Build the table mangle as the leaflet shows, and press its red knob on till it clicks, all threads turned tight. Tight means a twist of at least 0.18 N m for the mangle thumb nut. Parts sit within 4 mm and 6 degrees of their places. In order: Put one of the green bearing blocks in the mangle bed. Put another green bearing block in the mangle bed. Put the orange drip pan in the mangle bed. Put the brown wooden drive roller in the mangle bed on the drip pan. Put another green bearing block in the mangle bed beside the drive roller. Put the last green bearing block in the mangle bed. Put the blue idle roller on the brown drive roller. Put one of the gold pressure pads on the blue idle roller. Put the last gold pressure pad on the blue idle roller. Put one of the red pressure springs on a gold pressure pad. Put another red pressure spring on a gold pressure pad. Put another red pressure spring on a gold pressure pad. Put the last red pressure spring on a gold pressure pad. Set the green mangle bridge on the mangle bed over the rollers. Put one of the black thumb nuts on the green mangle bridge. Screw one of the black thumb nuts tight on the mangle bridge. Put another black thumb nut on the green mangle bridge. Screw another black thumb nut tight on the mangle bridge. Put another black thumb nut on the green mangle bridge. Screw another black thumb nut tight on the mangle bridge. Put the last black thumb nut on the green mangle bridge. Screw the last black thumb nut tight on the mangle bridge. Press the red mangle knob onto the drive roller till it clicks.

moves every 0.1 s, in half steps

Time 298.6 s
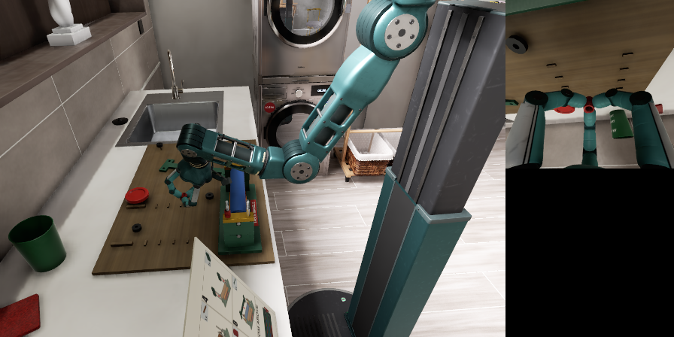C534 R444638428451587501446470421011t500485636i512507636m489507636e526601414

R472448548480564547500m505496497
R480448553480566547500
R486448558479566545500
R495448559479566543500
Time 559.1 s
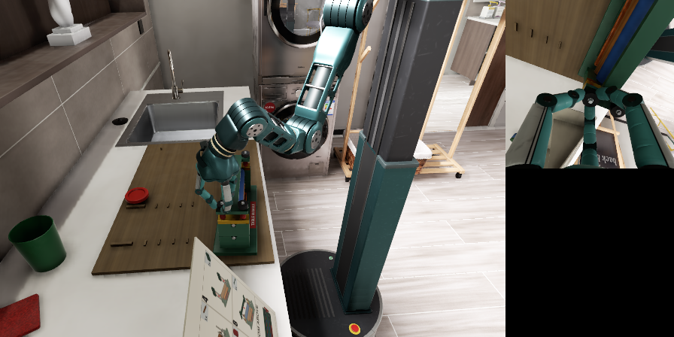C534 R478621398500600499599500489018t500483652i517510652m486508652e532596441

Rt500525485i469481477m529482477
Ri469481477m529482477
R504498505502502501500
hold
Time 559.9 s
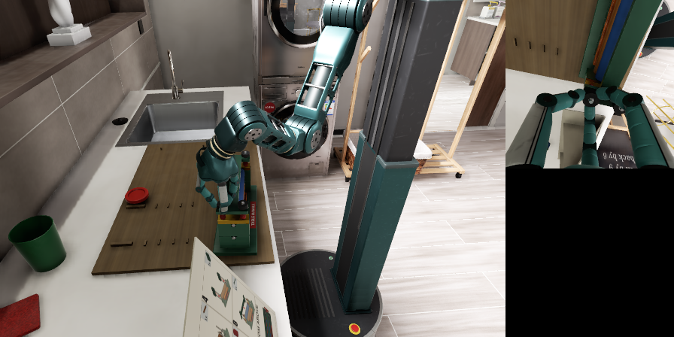C534 R477621398500600500596500471018t500484652i517510652m486508652e531595439

R505498503501556498500
R505498503500536500500
hold
Rt500524486i468480476m529484478
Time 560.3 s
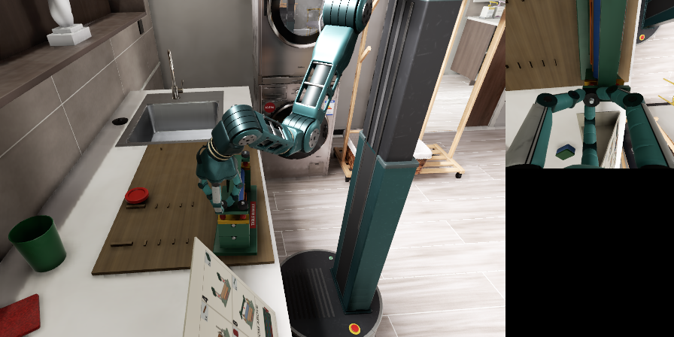C534 R477621399499600500585500448018t500484652i518510652m486508651e530592436

hold
Rt500518490i475485484m523487485
R508498502t500506497i491494496m508495496
Rt500499500i500500501m499500500
R507498504t500499500i501500500
Rt500499500i501501500m499501500
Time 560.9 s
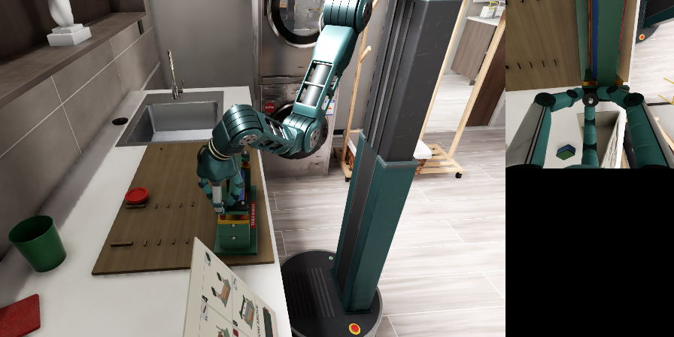C534 R478621399499600500585500447023t500480653i519511653m484509652e530592436

Rt500500499i502501499m499500499
Rt500497499i503502500m497502499
Rt500496499i502501500m496502499
R500500500t500496500m496502500
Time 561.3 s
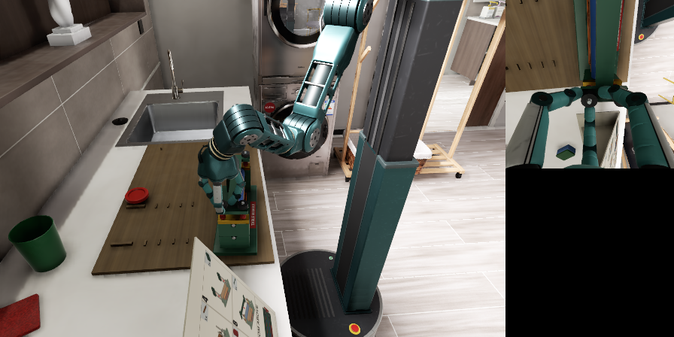C534 R478621399500600500585500447029t500477652i521512652m481511652e530592436

Rm498501501
R500500500500494500500
R500500500499460497500
R500500500499424497500
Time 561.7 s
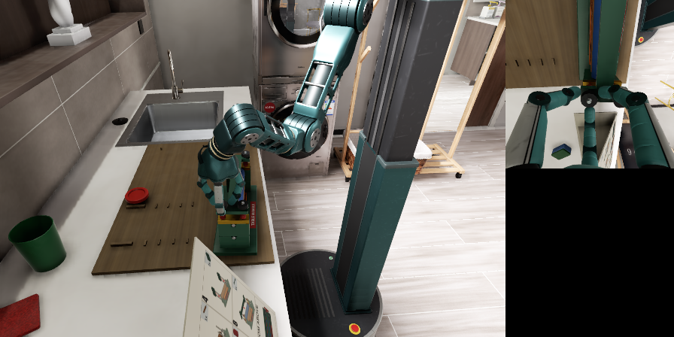C534 R478621399501600500590499457033t500475652i521512652m479512652e530593437

R499500502500406500500
R502500501499402502500
R502500501499402502500
R499500502499410502500
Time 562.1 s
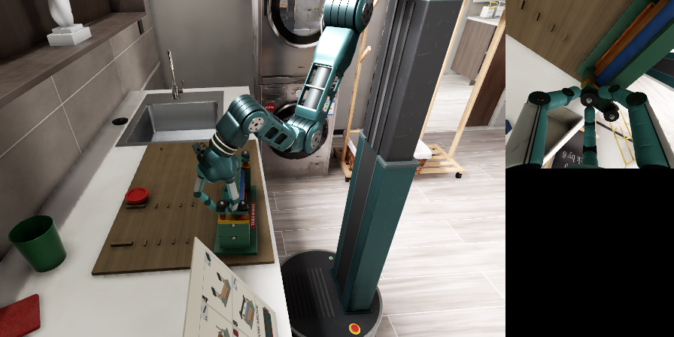C534 R478621399501600500596499527033t500475652i521512652m479512652e532598445

R497500501497444501500
R500500500498478499500
hold
R500500500
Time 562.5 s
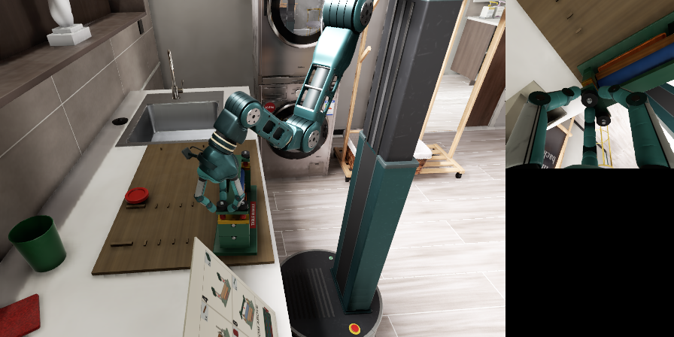C534 R478621399500600500586500550033t500475652i521512652m479512652e532599447

Rt500502500i498499500m502499500
Rt500504500i496498500m504497500
Ri496498500
Rt500504500i496498500m504497500
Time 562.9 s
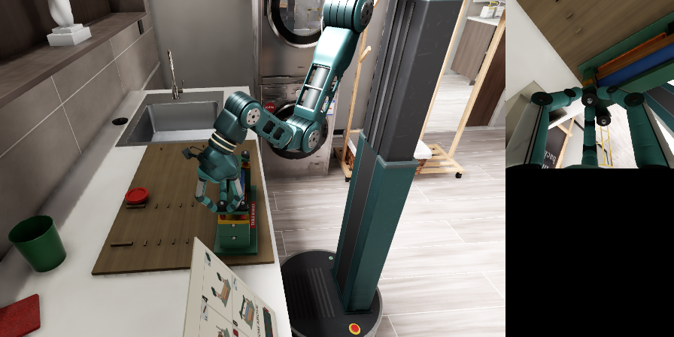C534 R478621399500600500587500550026t500478652i518511652m482511653e532599447

Rt500504501i496498500m505497500
Rt500504501i499500500m501500500
Rt500504498i493496496m508496496
Rt500514492i480489488m520489488
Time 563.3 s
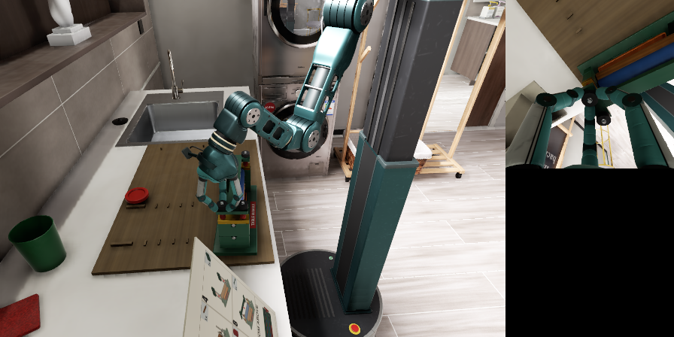C534 R478621399500600499587500550022t500481653i517510653m483510653e532599447

Rt500523486i470483479m530483478
Rt500524485i469482477m531482476
Rm531483477
Rt500523486
Rt500523487m530483478
hold
R501498503500504500500
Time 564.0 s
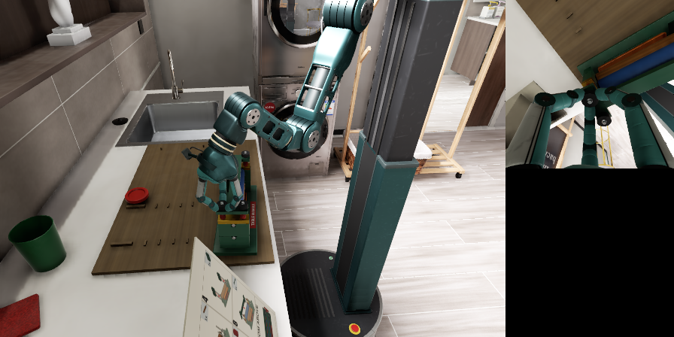C534 R478621399501600500587500550019t500482651i516509652m485509652e532599447

R501498503500524500500
R501498503500546500500
R501498503500558500500
R501498503500562500500
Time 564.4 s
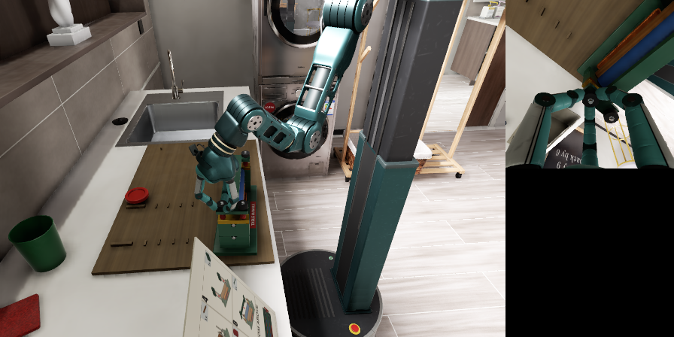C534 R478621398501600499598500520019t500483651i517510652m486508651e532598445

R503498504502564501500
R503498502502560501500
R503498499500538500500
R502498497500516500500
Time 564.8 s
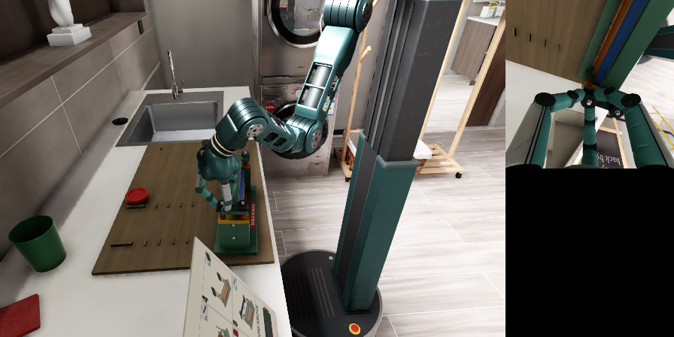C534 R478621399500600500599500488019t500483651i514508651m483510652e532596441

Ri471484479m532482477
hold
R500498496500506500500
R500500496500526500500
